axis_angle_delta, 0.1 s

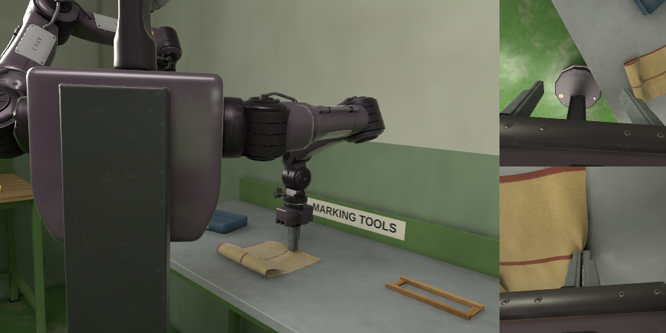R 493 -398 898, 0 0 -100, 52 -85 0, 2. L 513 -5 1202, 0 0 -100, 0 -100 0, 110. Base. Camera -711 -104 1326, 98 -13 -15, -12 -99 3

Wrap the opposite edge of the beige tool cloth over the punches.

right position: -1.1 1.7 3.2; rotation: 0.28 0.15 -0.95 0.1; gripper: 0.0
left position: 0.0 0.0 0.0; rotation: -0.70 -0.71 0.07 0.1
base: 0.0 0.0 0.0
